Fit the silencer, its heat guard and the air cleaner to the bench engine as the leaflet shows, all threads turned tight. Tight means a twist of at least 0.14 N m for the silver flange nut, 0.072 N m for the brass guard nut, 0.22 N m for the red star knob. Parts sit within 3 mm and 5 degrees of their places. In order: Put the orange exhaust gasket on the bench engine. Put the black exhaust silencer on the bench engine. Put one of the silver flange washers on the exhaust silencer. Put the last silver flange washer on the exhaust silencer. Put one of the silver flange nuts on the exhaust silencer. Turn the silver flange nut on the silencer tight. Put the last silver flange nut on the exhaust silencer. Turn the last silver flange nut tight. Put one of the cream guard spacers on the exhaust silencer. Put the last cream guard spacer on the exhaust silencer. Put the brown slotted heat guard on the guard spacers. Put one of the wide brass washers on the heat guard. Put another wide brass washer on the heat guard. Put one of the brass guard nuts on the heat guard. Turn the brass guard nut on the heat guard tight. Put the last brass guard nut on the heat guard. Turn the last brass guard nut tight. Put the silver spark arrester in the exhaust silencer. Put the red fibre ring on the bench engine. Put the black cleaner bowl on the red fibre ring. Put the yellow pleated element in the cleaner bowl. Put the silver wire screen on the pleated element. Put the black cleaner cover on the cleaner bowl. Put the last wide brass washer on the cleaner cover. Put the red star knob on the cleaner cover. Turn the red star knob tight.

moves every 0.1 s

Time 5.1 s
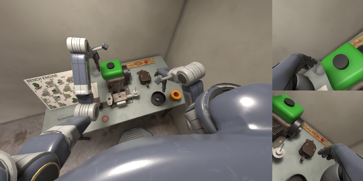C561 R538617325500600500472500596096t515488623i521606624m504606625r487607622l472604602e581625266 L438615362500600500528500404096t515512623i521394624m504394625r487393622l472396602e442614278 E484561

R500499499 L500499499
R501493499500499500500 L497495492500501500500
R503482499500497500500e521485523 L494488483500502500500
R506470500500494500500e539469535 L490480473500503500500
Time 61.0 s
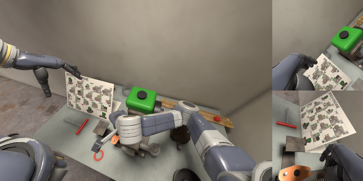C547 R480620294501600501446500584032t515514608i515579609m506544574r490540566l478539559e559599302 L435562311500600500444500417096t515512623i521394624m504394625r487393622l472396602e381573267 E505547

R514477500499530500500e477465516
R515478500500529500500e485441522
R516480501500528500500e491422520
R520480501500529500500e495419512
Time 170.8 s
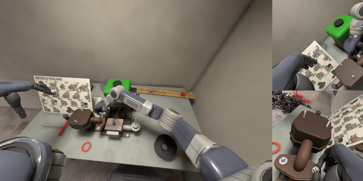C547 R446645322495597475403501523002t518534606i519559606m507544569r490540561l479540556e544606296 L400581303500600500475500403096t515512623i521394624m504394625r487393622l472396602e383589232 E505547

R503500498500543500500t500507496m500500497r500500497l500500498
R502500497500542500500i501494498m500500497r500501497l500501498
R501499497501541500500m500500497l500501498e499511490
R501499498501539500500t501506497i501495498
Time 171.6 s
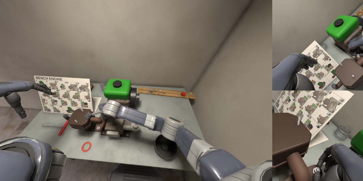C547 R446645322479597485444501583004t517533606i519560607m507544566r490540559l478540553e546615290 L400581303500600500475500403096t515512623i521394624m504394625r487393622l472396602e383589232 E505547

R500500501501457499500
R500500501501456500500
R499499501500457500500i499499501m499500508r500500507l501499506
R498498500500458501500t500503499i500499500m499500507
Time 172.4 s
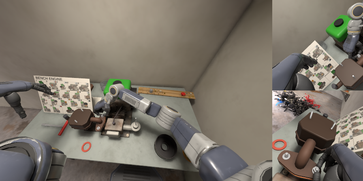C547 R446645322498597475400500508002t517534606i518558607m506543570r490540562l479539556e541603298 L400581303500600500475500403096t515512623i521394624m504394625r487393622l472396602e383589232 E505547

R502500498500537499500t501508496i501495497m500500497r500500497l501501498e523521490
R503500497500543500500m500500497l500500498
R502500497500544500500m500500497r500500497l500500498e508523483
R501499498501543500500m500500497l500500498
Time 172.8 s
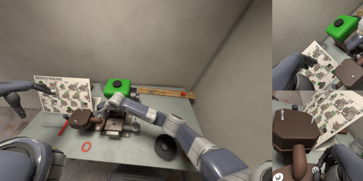C547 R446645322483597481428501569002t517534606i518559607m506543566r490540559l479539553e548612293 L400580303500600500475500403096t515512623i521394624m504394625r487393622l472396602e382589232 E505547

R500499498501541501500t501507497i501495498
R500499498501532501500t500503499i500498499m500501500
R500499499500519500500t501500500i500501500m500500502r500500501l500500501
R499499500500495500500t501498500i500502500
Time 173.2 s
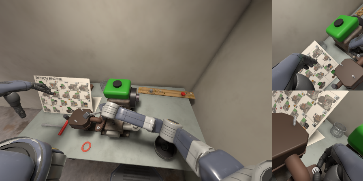C547 R446645322477597488457501590003t517534606i518559607m506544565r490540558l479540553e544616288 L400580303500600500475500403096t515512623i521394624m504394625r487393622l472396602e382589232 E505547

R499500500500470500500t501498500i500503500
R499500501500457500500e511485516
R499499501501455500500
R500498501501456500500i500497501m500500508r500500507l500499506
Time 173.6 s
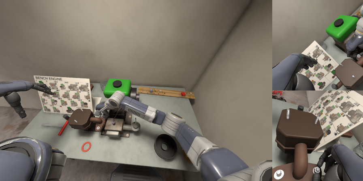C547 R446645322489597478413501548006t518531607i518561607m506543566r491540559l479540554e547611294 L400580303500600500475500403096t515512623i521394624m504394625r487393622l472396602e382589232 E505547

R499498500500457501500t500503499i500499500
R498498499500462501500t500506498i500497499m500500504r499501503l500500503
R499498499500477501500t501509496i501494497m500500497r500500497l501501498
R501499499500495501500t501508497m500500497r500500497
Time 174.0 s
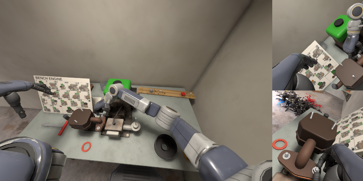C547 R446645322499597474400501506002t518534606i519558606m506543571r490540563l479540557e540603298 L400581303500600500475500403096t515512623i521394624m504394625r487393622l472396602e383589232 E505547

R502500499500518500500m500500497r500500497l501501497
R503500498500536500500t501508496m500500497r500500497l500500498
R503500498500542500500l500500498
R502500497500542500500m500500497r500500497l500500498
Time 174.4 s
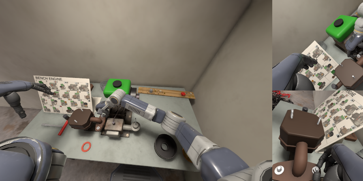C547 R446645322489597477412501548002t518534606i519559607m506543568r490540560l479540554e547609295 L400580303500600500475500403096t515512623i521394624m504394625r487393622l472396602e382589232 E505547

R501499497501542500500m500500497l500501498
R501499497501541500500e493510490
R500499498500533501500t501504498i501497499m500500499
R499499499500522501500t501500500i500500499m500500502r500500501l500499501
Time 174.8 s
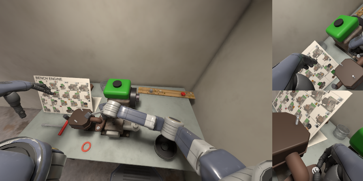C547 R446645322477597488456500590002t517534606i519558607m506543565r490540558l478541553e546614290 L400580303500600500475500403096t515512623i521394624m504394625r487393622l472396602e382589232 E505547

R499499499501501500500t501499500i500502500
R498500500501474499500t500498500i499503500
R499500501500458499500t500498500
R500499501500456500500t500499500
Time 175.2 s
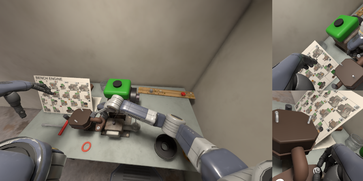C547 R446645322485597481424501565006t517531607i518561607m506543567r490540559l478540554e548612292 L400581303500600500475500403096t515512623i521394624m504394625r487393622l472396602e382589232 E505547

R500499501500457500500i500499501m500500507r500500507l501499506
R499499501500458500500t501502499i500500501
R498498500500460501500t501505498i501497499m500501504r500500504l500500503
R499498499500472502500t501508497i501494497m500500498r499501498l500501498
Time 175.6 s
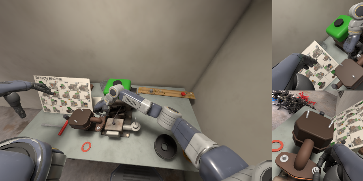C547 R446645322498597475401501511004t518533606i519560607m506543573r491540565l479539558e542604298 L400581303500600500475500403096t515512623i521394624m504394625r487393622l472396602e383589232 E505547

Rt501508497i501494497r500500497l501500497
R502499498500512500500t501508497m500500497r500500497l501501497e510504500
R502500498500532499500i501495498m500500497r500500497
R503500497500541500500t501508496m500500497l500500498e519525485
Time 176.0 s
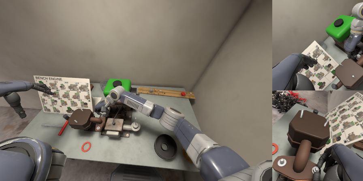C547 R446645322492597476407501536002t518534606i519559606m507543569r490540561l479540555e545605297 L400581303500600500475500403096t515512623i521394624m504394625r487393622l472396602e382589232 E505547

R502500497500543500500m500500497r500500497l500500498
R501500497500543500500m500500497l500500498
R501499497501542501500m500500497r500501497l500501498
R500499498501536501500t501505498i501497499m500500499r500500499l500500499
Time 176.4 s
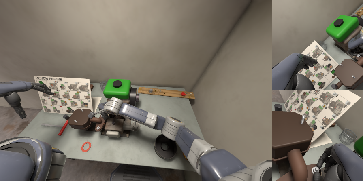C547 R446645322479597486446500584002t517534606i519558607m507543565r490541558l479540553e547614290 L400581303500600500475500403096t515512623i521394624m504394625r487393622l472396602e382589232 E505547

R499499498501524500500t500501500i500499500m500500501r500500501l500500501
R499499499500514500500t501499500i500502500m500500502
R499499499500506500500t501498500i500503500
Ri500503500
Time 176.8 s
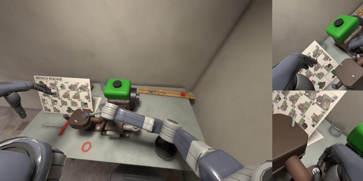C547 R446645322476597490462500592005t517532607i519560607m507543567r490540559l478540554e544616288 L400581303500600500475500403096t515512623i521394624m504394625r487393622l472396602e383589232 E505547

hold
Rt501499500
R501500499500493500500
R500500500500474500500
R501500501500459499500
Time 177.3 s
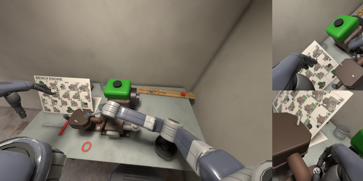C547 R446645321479597486446501584006t518531607i519561607m507543567r490540559l478540554e546615289 L400581303500600500475500403096t515512623i521394624m504394625r487393622l472396602e383589232 E505547

R501499501500455500500i499501500m500500503r500500502l500500502
R500499501500455501500t500502500i499500501m500500508r500500506l500499506
R498499500500457501500t500502499r500500506
R498499499500459500500t500504498i500497499m500501503r500500503l501500503
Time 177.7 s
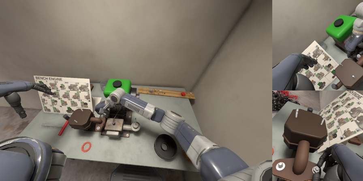C547 R446645322493597476405501532005t518532606i518562608m507543573r491540564l478539559e545607296 L400581303500600500475500403096t515512623i521394624m504394625r487393622l472396602e382589232 E505547

R499498499500470501500t500502500i500496500m500501501r500500502l501500501
R500497499500487502500t500502499i500498499r499500500
R502499499501509500500t501505498i501497498m500500498r499500498l500500498
R503500499500530499500i501497498m500500497r500500497
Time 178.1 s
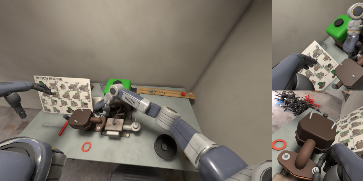C547 R446645322498597475401501513003t517534606i518559607m507544574r490540565l479539559e542604297 L400581303500600500475500403096t515512623i521394624m504394625r487393622l472396602e383589232 E505547

R503500498500541500500t500503499i500499500r500500497l501500497e525518492
R502499497500543501500t500503499i500498500m500500497r500500497l501500497
R501499497500542501500t501504499i500497499m500500497r500500497
R501499497501541500500t502505498i501496498m500500497r500500497l500500498
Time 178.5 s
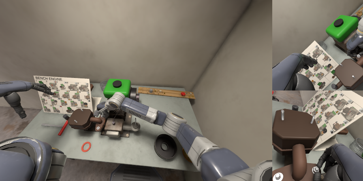C547 R446645322483597481427501568002t516534606i518558607m507544569r490540561l479539555e549612293 L400581303500600500475500403096t515512623i521394624m504394625r487393622l472396602e382589232 E505547

R500499497501537500500t501504499i500498499
R499499498501526501500t500501500i500499500m500500501r500500501l500500501
Rt501499500i500502501m500500502
R499500500500485499500t501497500i500503500
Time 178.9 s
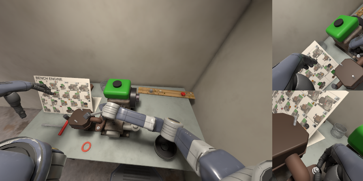C547 R446645322477597489457500591002t515534606i519558607m507544568r490540560l479539555e545615289 L400581303500600500475500403096t515512623i521394624m504394625r487393622l472396602e382589232 E505547

R498501501500463499500i500503500
R499500502500456500500
R500499501500457500500
R500498500500458500500t501500500i499500501m499500504r500500505l500500504
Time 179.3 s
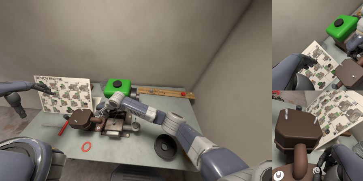C547 R446645322486597479418501558006t516531606i519561607m507544570r490540561l479539556e548609295 L400581303500600500475500403096t515512623i521394624m504394625r487393622l472396602e382589232 E505547

R499499500500458501500t501503499i500498500r500500504l500500503
R498498499500466501500t501502501i500499501m500500504r500501504l500500503
R499498498500482501500t500501500i500499500
R501499499501502501500t501504498i501497498m500500499r500501499l500500499
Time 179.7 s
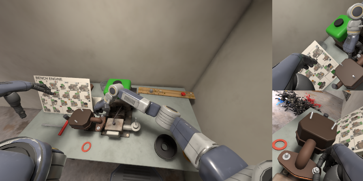C547 R446645321499597474400501506005t517532607i518560608m506543574r490540566l479539559e540602298 L400581303500600500475500403096t515512623i521394624m504394625r487393622l472396602e383589232 E505547

R503500499501524500500t501507497i501494497m500500497r500500497l501500497e521511497
R503500498500538500500t501508497i501494497e523522489
R503499497500543500500i501494498m500500497r500500497l501501497
R502499497500544500500m500500497r500500497
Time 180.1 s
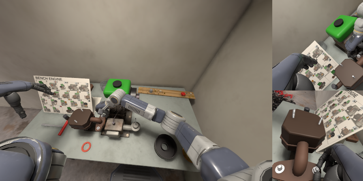C547 R446645322488597478415501552001t517535605i519558607m506543571r490540563l479540556e548610294 L400581303500600500475500403096t515512623i521394624m504394625r487393622l472396602e382589232 E505547

R501499498500542501500t501506497m500500497l500500498
R501499497500539501500t501506498r500500498l500500498
R500499498501529500500t501503499i500498499m500500501r500500501l501500500
R500499499501515499500t501500500i500501500m500500502l500500501
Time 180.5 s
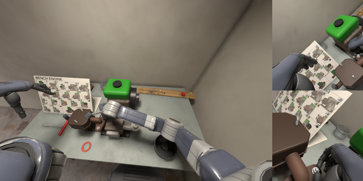C547 R446645322477597487452500588001t516534606i519558607m506543568r491540560l479540554e546615289 L400581303500600500475500403096t515512623i521394624m504394625r487393622l472396602e382589232 E505547

R499500499500490499500t501498500i500503500
R499500500500465499500t501497501i500503500
R500501502500455499500t500498501
R500500502500455500500t500499500
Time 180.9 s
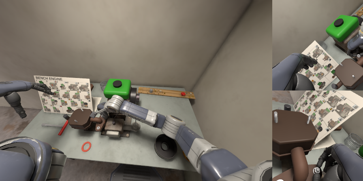C547 R446645322484597481425501566006t517531607i519561607m506543570r491540562l479540555e548612292 L400581303500600500475500403096t515512623i521394624m504394625r487393622l472396602e382589232 E505547

R499499501500456501500t500501499i499500500m500500504r499500504l500499504
R498499500500457500500t501504498i500497499m500500503r499500503l500499503
R498498499500465501500t501507497i500495498m500500499r500501500l500500501
R499497498500480501500t501501501i500499501m500500501r500500501l500500501
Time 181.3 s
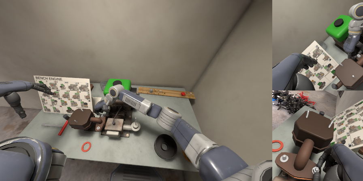C547 R446645322498597475401501511003t517533606i519558607m506543572r490540564l478539558e541603297 L400581303500600500475500403096t515512623i521394624m504394625r487393622l472396602e383589232 E505547

R501498498500500501500t501501500i500500501
R503499499501522500500t500504498i500498499m500500501r500499500l501500500
R504500499501537499500t501508496i501495497m500500497r500500497l501501497
R503500497500542500500i501494497
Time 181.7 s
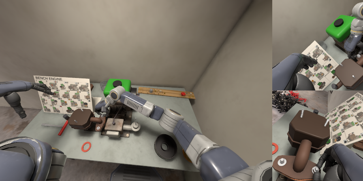C547 R446645322492597477407501536002t517534606i518559607m506543572r490540564l479539558e546608296 L400581303500600500475500403096t515512623i521394624m504394625r487393622l472396602e383589232 E505547

R502500497500543501500t501507497i501493497m500500497r500500497
R501499497500541501500m500500497r500500497l500500498e500512489
R500499497500539500500i501494497
R499499498500531500500t501503499i501497499m500500499r500500499
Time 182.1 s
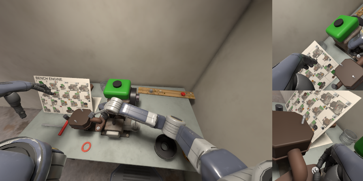C547 R446645322479597486445500584002t517534606i518558608m507543568r490540560l479540555e547614291 L400581303500600500475500403096t515512623i521394624m504394625r487393622l472396602e382589232 E505547

R499499498500519500500t501500500i500501500m500500502r500500502l500500501
R499500499500495500500t501498500i500503500r500500502
R498500500500469499500t501497500
R500501501501457499500i499502500
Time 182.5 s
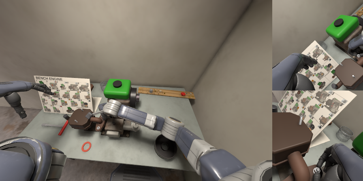C547 R446645321478597486447501585004t517533606i518560607m507543570r490540562l478540555e547614291 L400581303500600500475500403096t515512623i521394624m504394625r487393622l472396602e383589232 E505547

R500500501501456500500t500499500
R500499501500457500500t500505500i500497500m500500504r500500504l501499504
R499498501500458500500t500503499i500498499
R498498499500461501500t500503500i500498500
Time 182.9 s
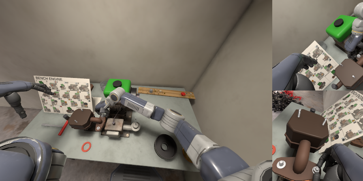C547 R446645322492597476406501535004t517533607i518560608m507543572r490540564l479539558e544606297 L400581303500600500475500403096t515512623i521394624m504394625r487393622l472396602e382589232 E505547

R499498499500475501500t500501499i500499499
R500499499500493501500t501504498i501496498m500500498r500501498l500501498
R502499499500516500500t501506497i501495498m500500497r500500497l500500497e514507499
R503500498500535500500t501503498i501498499m500500497l501500497e524519493
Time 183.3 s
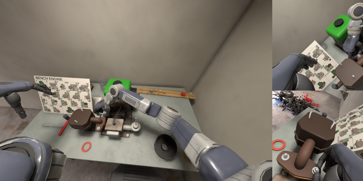C547 R446645322498597475401501510002t517533606i519558607m507543573r490541565l479539558e543604298 L400581303500600500475500403096t515512623i521394624m504394625r487393622l472396602e383589232 E505547

R503500497500542500500t501505498i501496499m500500497r500500497l501500498e519527484
R502499497500544500500t501506497m500500497r500500497l501501498
R501499497500543500500i500494498m500500497l500500498
R501499497501541500500t502507497i501494497m500500497r500500497l500500498
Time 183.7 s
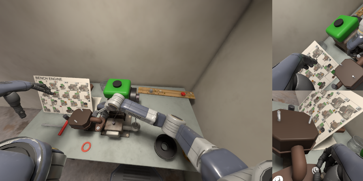C547 R446645322483597481426501567002t516534606i519558607m507543569r490540561l479540555e548613291 L400580303500600500475500403096t515512623i521394624m504394625r487393622l472396602e382589232 E505547

R500499498501533500500t501504498i500497498m500500499r500500499l500500499
R500499498500522500500t501500500i501500500m500500502r500500501l500500501
R499499499500501500500t500498500i500502500
R498500500500474500500t501497501i500503500
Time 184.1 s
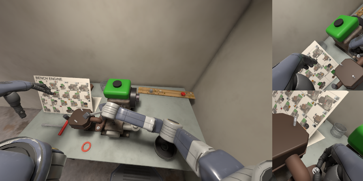C547 R446644322477597488455500590003t516533607i519559608m507543569r491540561l479540555e545616289 L400581303500600500475500403096t515512623i521394624m504394625r487393622l472396602e382589232 E505547

R499501501500458499500t501497500i500503500
R500500502501455499500
R500499501501455500500t501504499i500498500m500500505r500500505l500499504
R499499500500457501500t501503499i499498500
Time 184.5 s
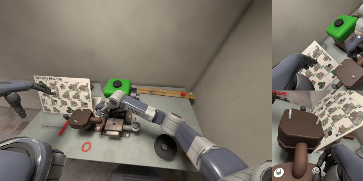C547 R446645322490597477410501544006t517531607i519561608m507543570r491540562l479539556e546609294 L400581303500600500475500403096t515512623i521394624m504394625r487393622l472396602e382589232 E505547

R499499499500460501500
R499498499500473501500
R500498499500491501500t501504498i501497498m500500498r499501498l500501499
R502499499500514500500t501507497i501494497m500500497r500500497l501500497
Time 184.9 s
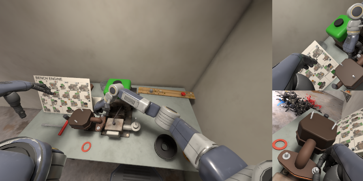C547 R446645322498597475400500506004t518532606i518559607m507543574r490540566l479539559e540603297 L400581303500600500475500403096t515512623i521394624m504394625r487393622l472396602e383589232 E505547

R503500498500533499500i501494497m500500497r500500497l501501497
R503500497500542500500t501508497i501494498m500500497r500500497e519525485
R502499497500544500500m500500497r500500497l501501498
R501499497500544500500m500500497r500500497l500500498
